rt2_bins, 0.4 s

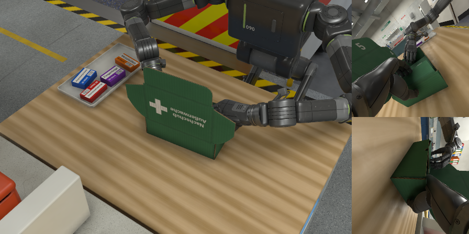R 591 -114 22, 66 8 -74, -7 100 5, 3, tips 10 37 122, 19 54 124, 4 56 123, -13 57 121, -29 58 110. L 556 94 77, 3 -39 -92, -9 92 -39, 52, tips 15 -13 124, 21 -80 125, 4 -80 125, -13 -81 121, -28 -82 109. Base. Camera 1329 466 953, -58 -40 -71, -56 83 0

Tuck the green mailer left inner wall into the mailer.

0 128 128 128 128 128 128 254 126 128 128 128 127 127 128 128 128 128 128 128 128 128 128 128 128 127 133 128 128 124 128 128 128 128 130 128 128 128 128 128 130 128 128 130 128 128 128 128
